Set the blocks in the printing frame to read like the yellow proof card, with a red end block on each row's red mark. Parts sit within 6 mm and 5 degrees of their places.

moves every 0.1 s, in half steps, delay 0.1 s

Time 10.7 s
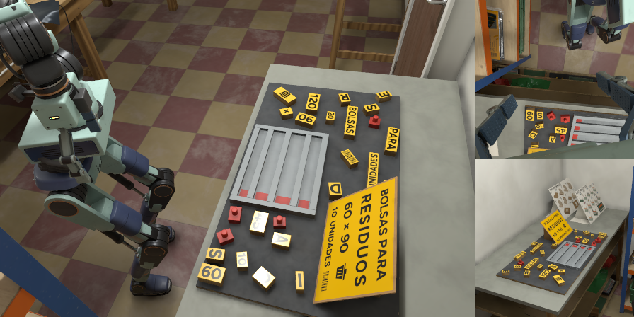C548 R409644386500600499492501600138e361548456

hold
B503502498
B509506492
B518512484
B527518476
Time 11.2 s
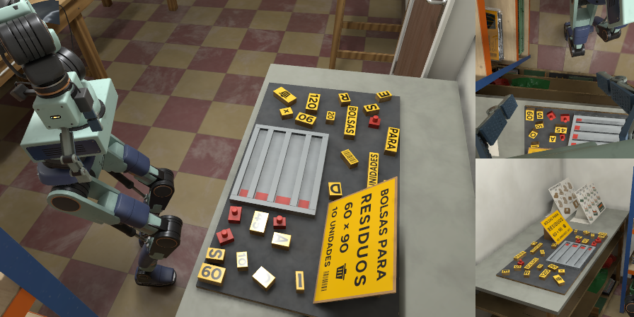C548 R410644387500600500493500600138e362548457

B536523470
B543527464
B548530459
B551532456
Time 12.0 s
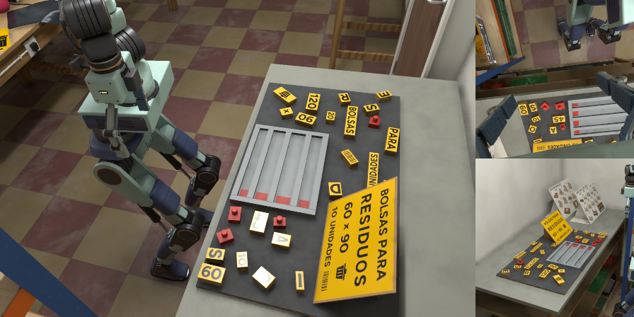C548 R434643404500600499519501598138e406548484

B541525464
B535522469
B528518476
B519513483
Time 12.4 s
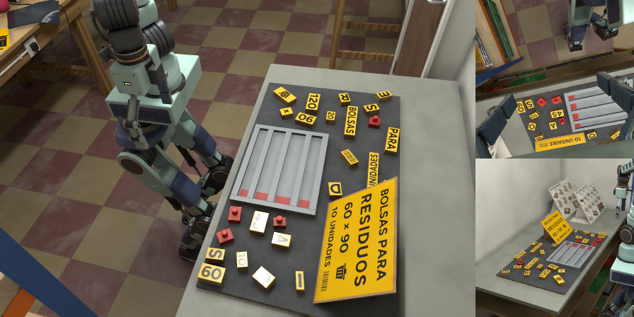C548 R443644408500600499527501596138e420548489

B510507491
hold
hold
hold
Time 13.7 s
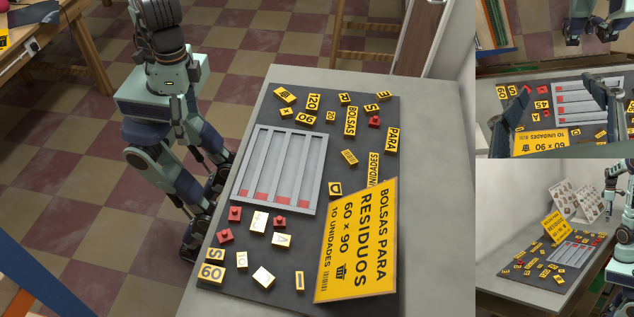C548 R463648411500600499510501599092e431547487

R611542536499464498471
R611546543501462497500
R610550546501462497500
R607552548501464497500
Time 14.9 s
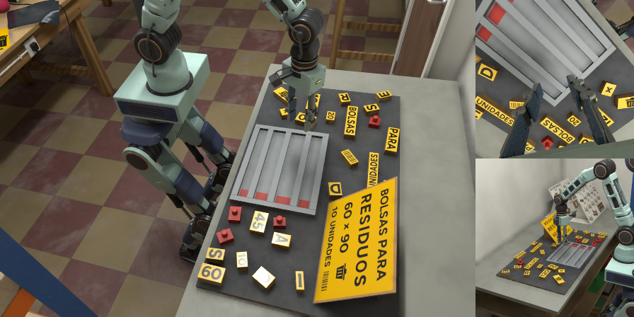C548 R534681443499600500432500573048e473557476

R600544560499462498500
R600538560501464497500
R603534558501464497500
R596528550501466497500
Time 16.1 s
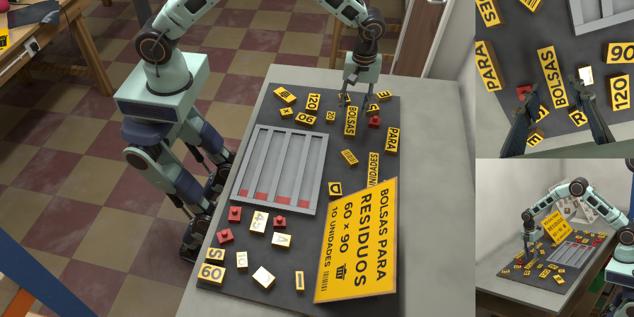C548 R576697467500600499404500529048e503580478

hold
R499498498
hold
hold
hold
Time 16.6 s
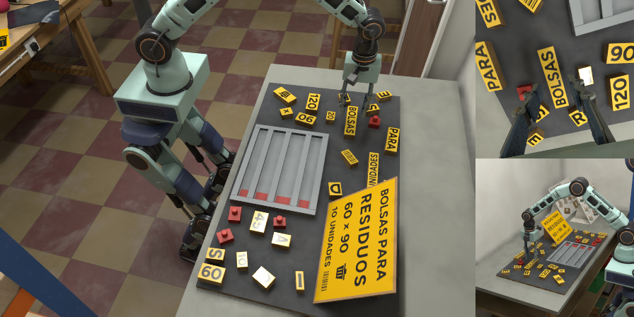C548 R576697467500600499404500529048e502579478

R501514502
R503530501502500499500
R503538501
R500534500
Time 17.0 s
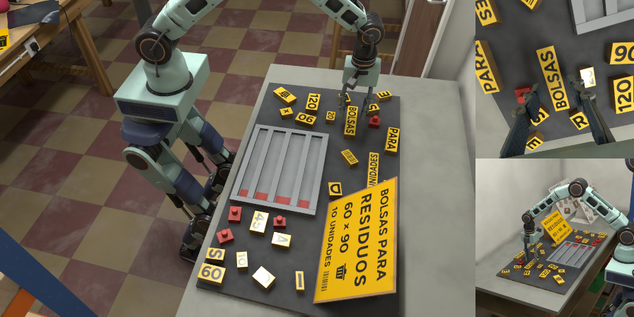C548 R577701467500600500404500529048e504581477

R500524500
R500514500500500500473
R500506500
hold
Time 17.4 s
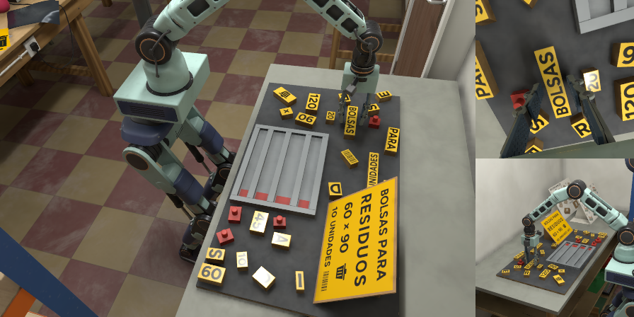C548 R577706467500600500404500529043e506583477

hold
hold
hold
R499498498
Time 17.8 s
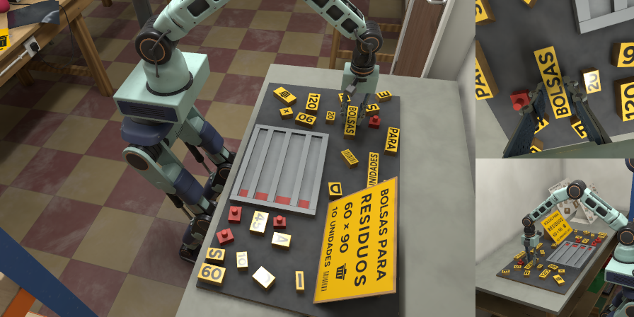C548 R577706467500600500404500529031e506584477

R492484491
R480468480
R451450453
R423442428
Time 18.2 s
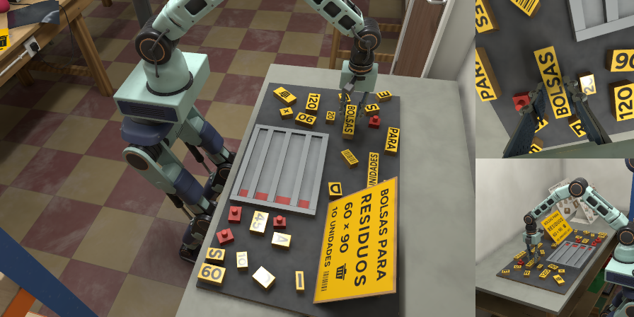C548 R573701464501600500404501529031e503581476

R408450411e432442472
R404466405
R406498408
R417524418
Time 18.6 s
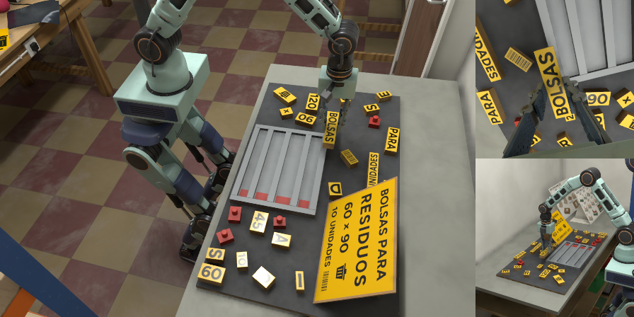C548 R553692444501600500404501529031e489568469

R443532444
R468528468
R488516489
hold
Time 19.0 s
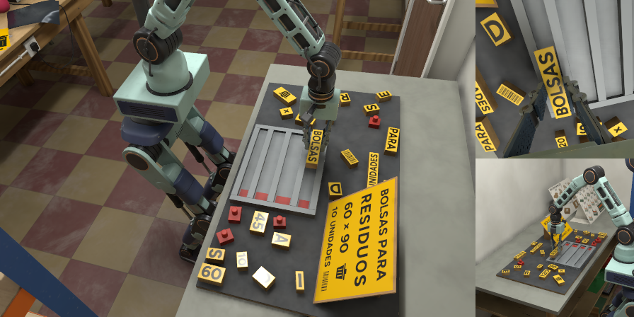C548 R542699434500600500404500529031e485567462

R500500500
hold
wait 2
R502500506
R503502512
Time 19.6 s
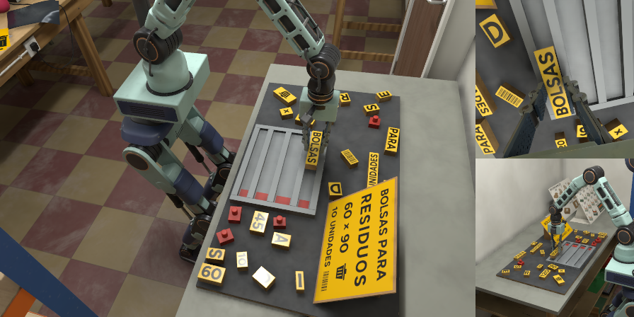C548 R542699434500600500404500529031e485568463

R502506511
R502512506
R501512502
R501510502
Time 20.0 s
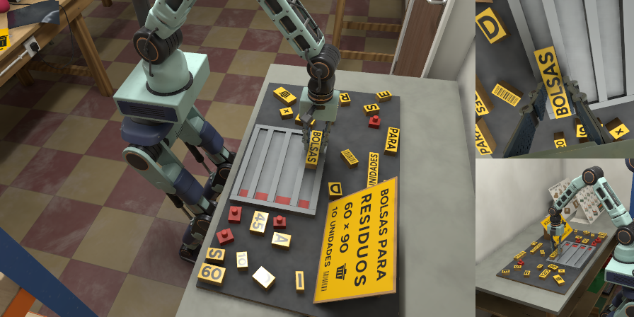C548 R542701436500600500404500529031e486568463

R501510502
R499512503
R500510500
R500506500
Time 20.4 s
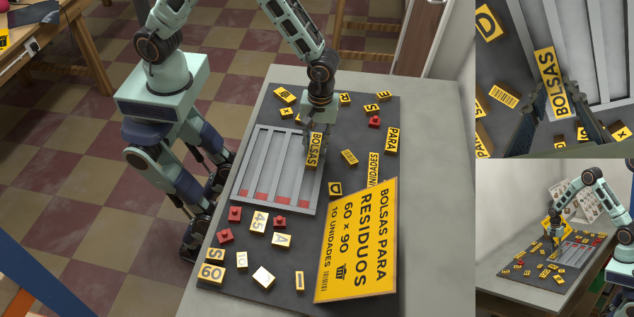C548 R542703436500600500404500529031e487569463

hold
hold
R500502500500500500510
R500502500500500500506
hold
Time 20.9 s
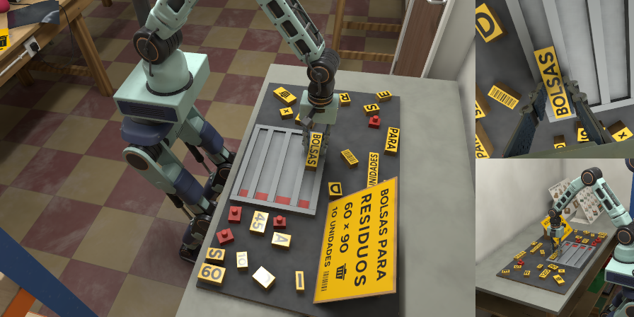C548 R542703436500600500404500529033e487569462

hold
R500494500
R501482502
R514470503
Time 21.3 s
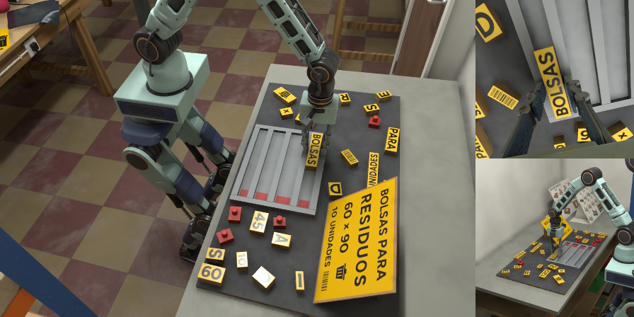C548 R542703436500600500404500529037e487569462

R537462505
R567468509500502500511
R598480513500504500500
R614490515500506500500
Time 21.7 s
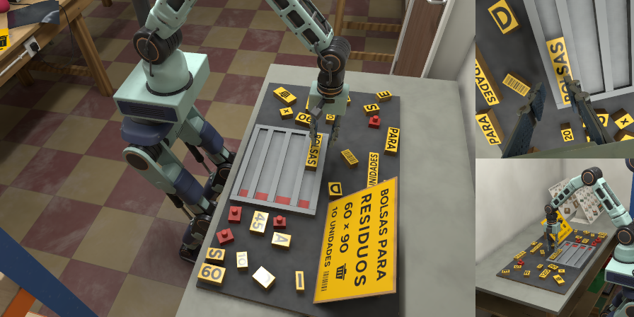C548 R550696437500600500404500530039e488569464

R622496517500506500500
R619500516500504500500
R624500516499504498500
R617502513501506497500
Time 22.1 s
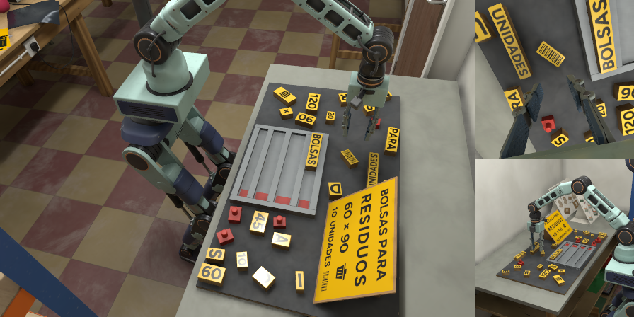C548 R576694440499600500406499533048e503584465

R605506512
R584510508498502497500
R553512504498502497500
R528508503
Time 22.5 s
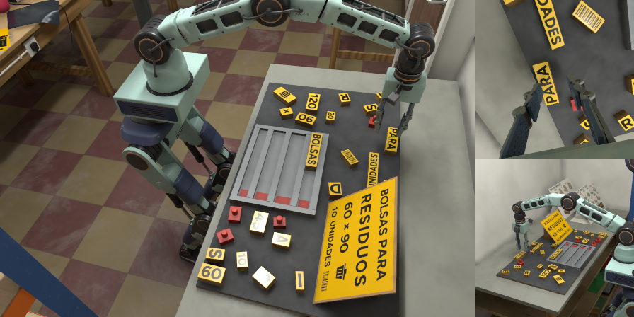C548 R598696443499600500407499536048e516607466

hold
R504500500
hold
hold
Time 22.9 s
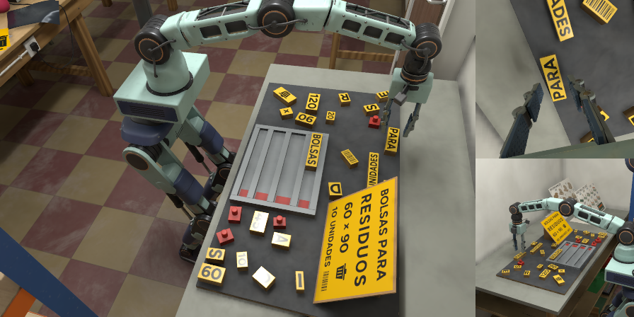C548 R602697443500600500407500537048e518613467

R501514497
R502528499
R502536499
R502536499
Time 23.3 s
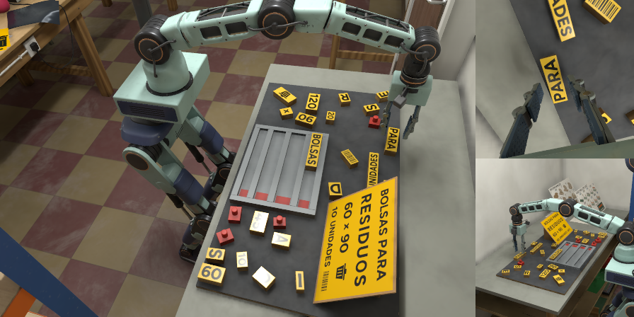C548 R602700443500600500407500536048e518614466

R500526500
R500514500499500498474
R500504500
hold
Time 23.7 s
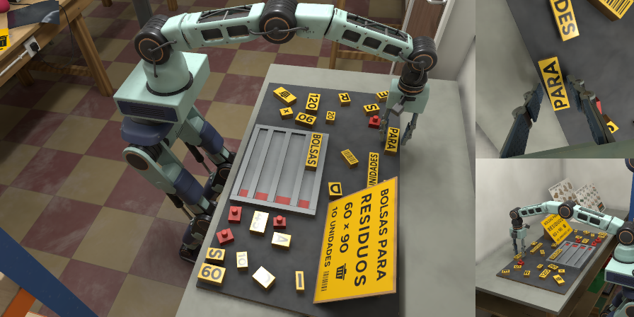C548 R602706443501600499407501536048e519616466

hold
hold
hold
R499498498
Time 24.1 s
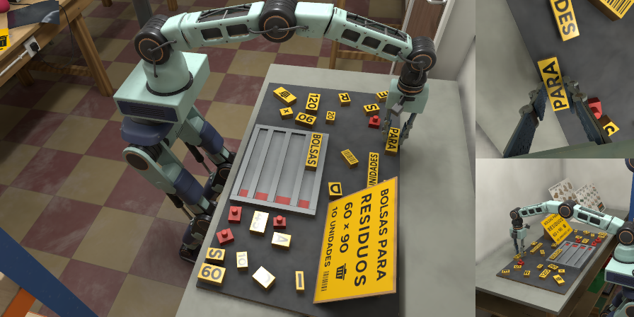C548 R602706443501600499407501536031e519616466

R495486489
R487470475
R467452448500498500500
R442442423
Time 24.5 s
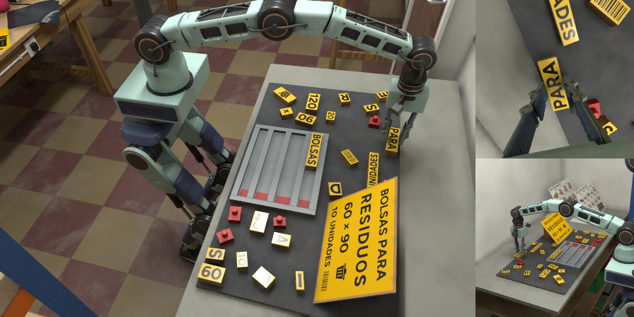C548 R601703440501600499407501536031e518613465

R416446413501496502500
R400462421501496502500e440408469
R389480438501496502500e436412481
R381494450501496502500e433418484
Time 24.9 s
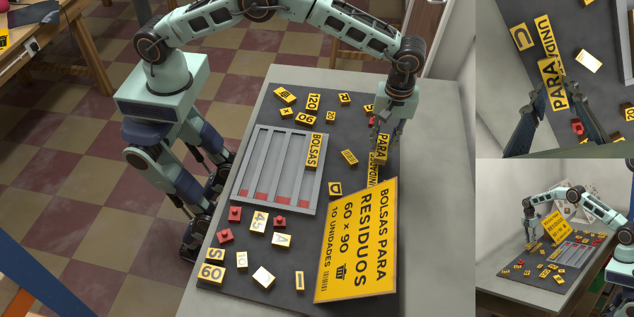C548 R584692423501600500406501534031e507594457

R376500458499496503500e431428485
R372500463499496503500e430434487
R371502466e433444491
R380506465501496502500
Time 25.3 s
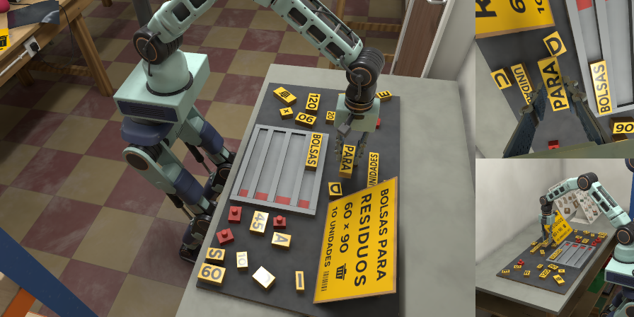C548 R557691414501600499405502531031e491577454

R400520466
R429530470
R463534483
R487528494499498503500
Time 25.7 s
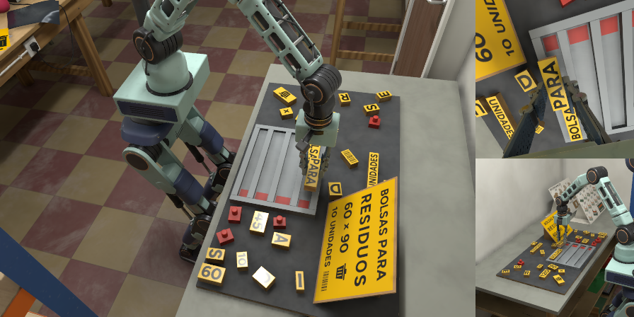C548 R535695407501600500404501529031e480570451

R497518499
hold
hold
hold
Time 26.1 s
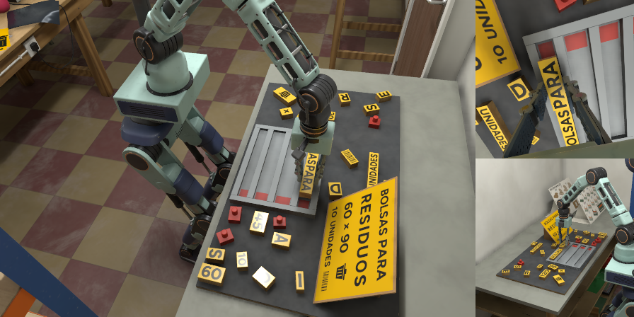C548 R533699406500600500404500528031e481572449

R500502504
R501506509
R502510506
R502512503
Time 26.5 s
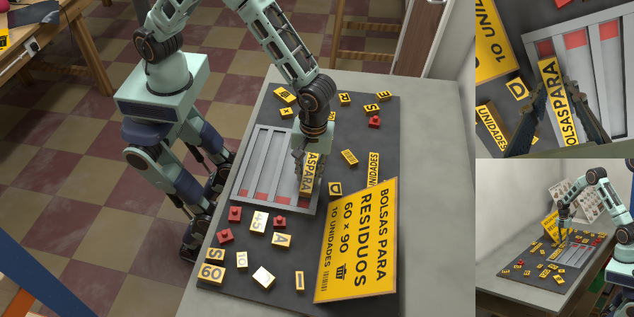C548 R533700407500600500404500529031e482572450

R501514502
R501512502
R501508502
R501504502
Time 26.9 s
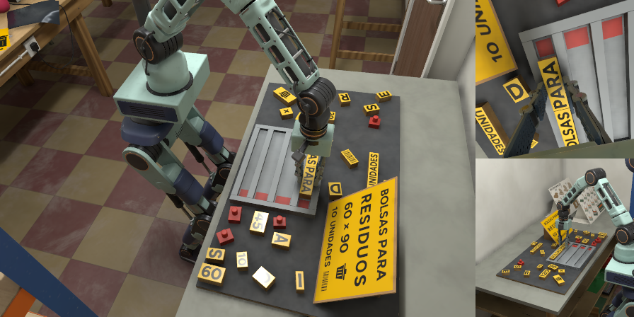C548 R533703407500600500404500529031e483573449

hold
hold
R500502500500502500510
R500502500500502500507
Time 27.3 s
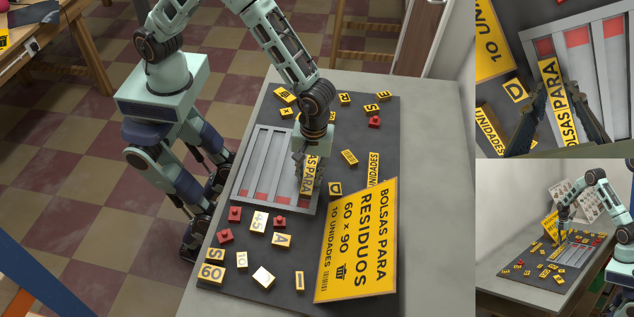C548 R534703408500600500404500529031e483573449

hold
hold
R500492500
R501480502
R514468515
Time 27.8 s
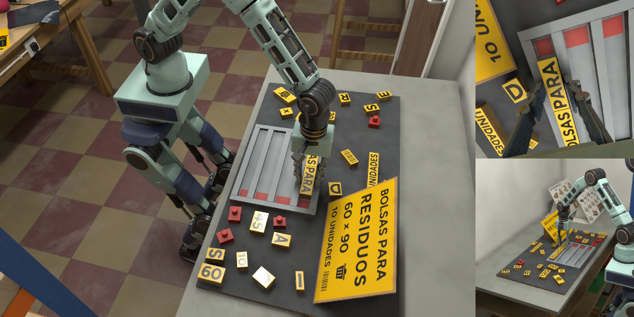C548 R534703408500600500404500529038e483573449

R535460537
R562466560500502500497
R581482579500504500500
R593496590500504500500
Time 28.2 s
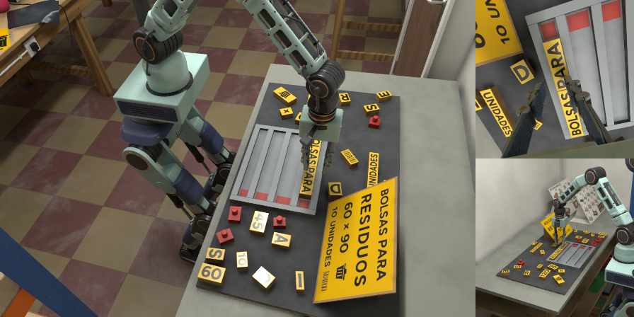C548 R543695417501600500405501530035e486571456

R598500594500504500500
R594500592500504500500
R595500594500504500500
R597500593500504500500e554538548
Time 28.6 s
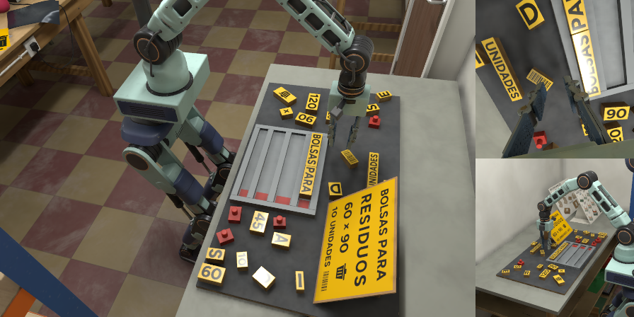C548 R562695435500600499406500533035e494576463

R597500593502504499500
R594502592502504499500
R586502583499504498500
R571502566
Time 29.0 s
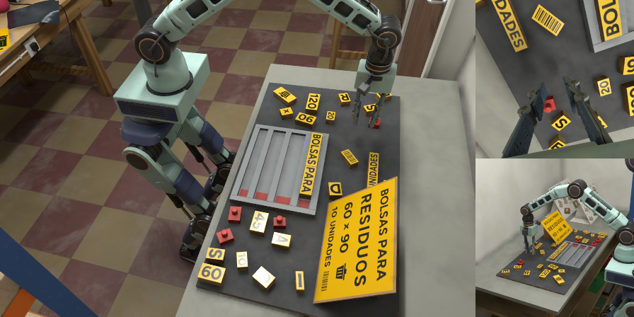C548 R584695455499600500407499536035e507586473

R543502541501502497500
R521502518
hold
R501500502
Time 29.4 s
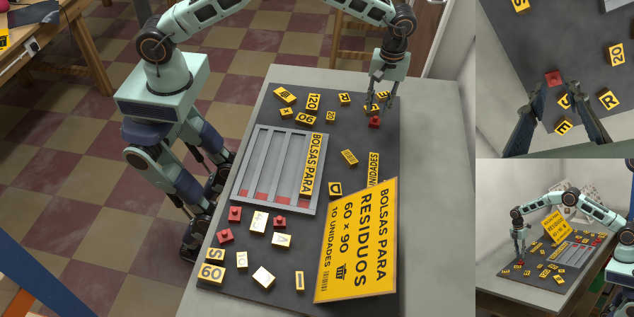C548 R594695465500600499407500538035e513594478

hold
hold
R502514499
R503528498
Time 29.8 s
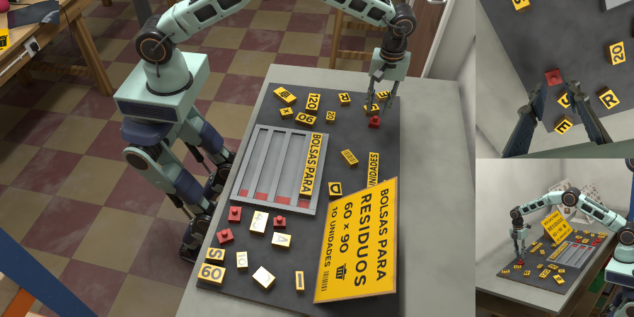C548 R594695465501600500407501538035e513594478

R503534498
R500532500
R500524500
R500514500500500500473
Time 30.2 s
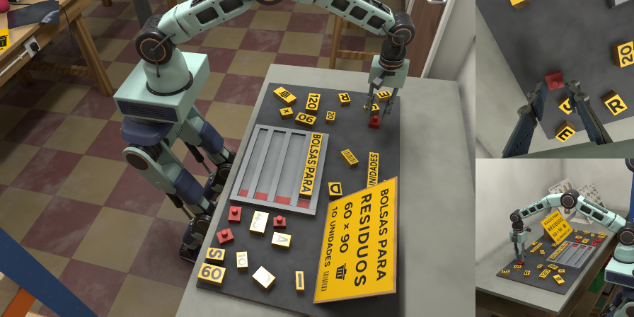C548 R595702465500600500407501538035e514597477

R500506500
hold
hold
hold
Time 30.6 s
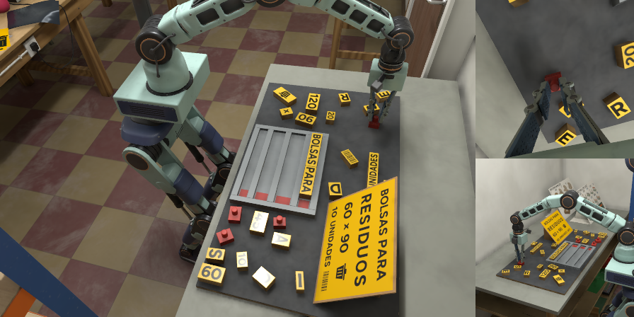C548 R595704465500600500407501538015e515598477

hold
R499498498
R493486493
R484472482500498500500
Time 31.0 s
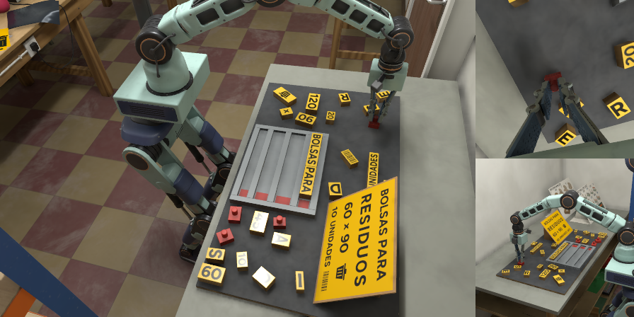C548 R595704465500600500407501538014e515598477

R464456459
R444446434500498500500
R429448417501498502500
R421458410501496502500
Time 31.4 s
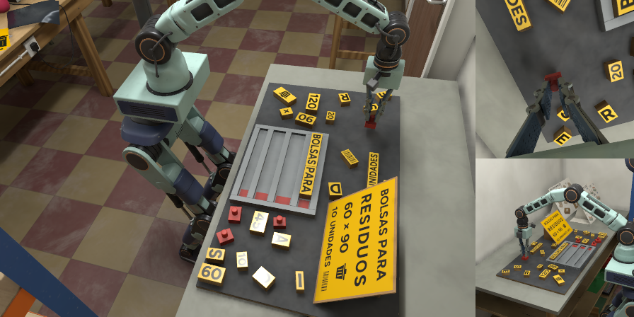C548 R587695456501600499407501536014e508588473

R420476408
R420490408499498503500
R419498407499496503500
R422500407e461478468
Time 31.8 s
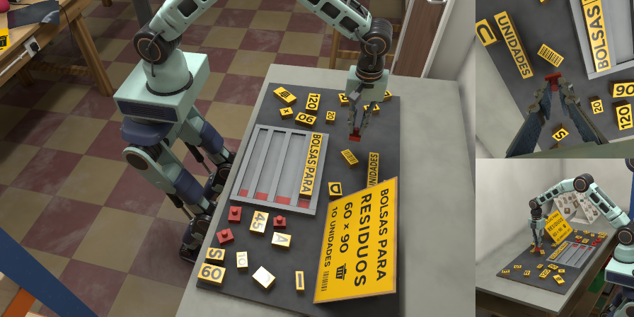C548 R569689436500600500406500534014e496577464

R419500407500498500500
R419500407500498500500
R418500405498496501500
R422500407
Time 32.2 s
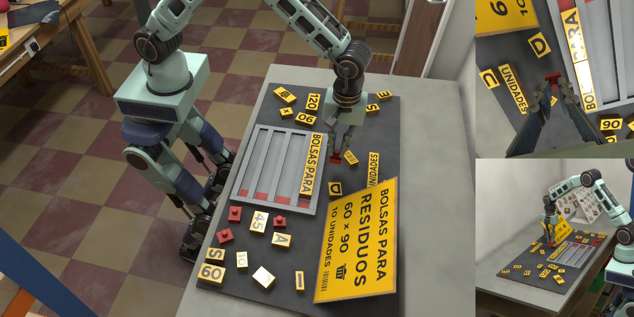C548 R551689416501600500405501532014e487573456

R422502407498496501500
R424506411
R439520430500498500500
R457532451
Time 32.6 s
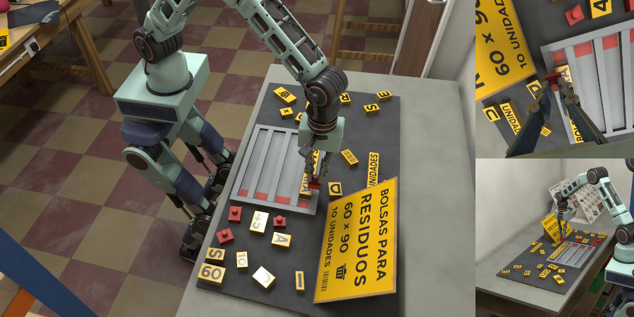C548 R534690397500600500404500530014e479572447

R478534473
R494526490
R500512500
hold
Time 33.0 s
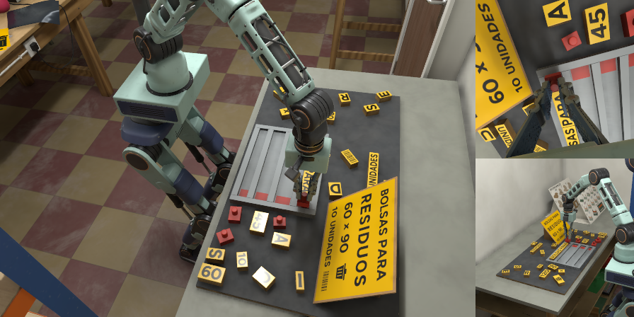C548 R528696390500600500404500529014e478575442

R500500500
hold
hold
R500502504
R501502509
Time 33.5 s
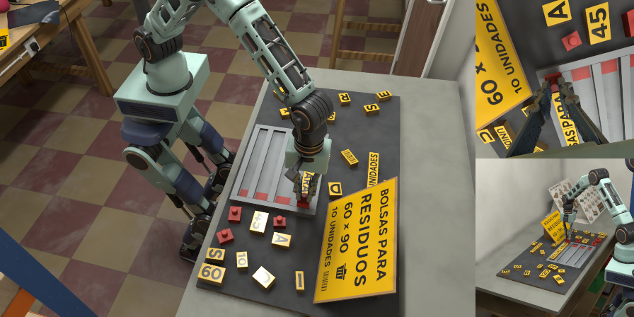C548 R528697390500600500404500529014e478575442

R504506510
R503508505
R501510502
R498510501
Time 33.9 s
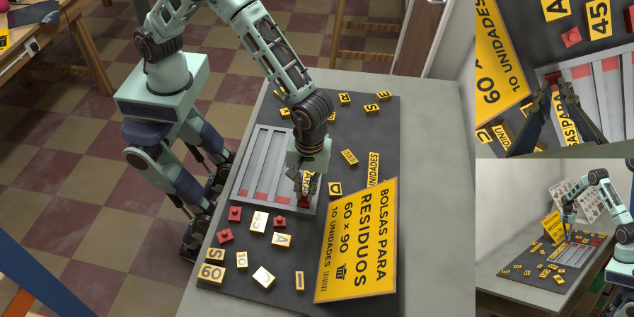C548 R528698391500600500404500529014e479575442

R500512500
R500512500
R500508500
R500504500
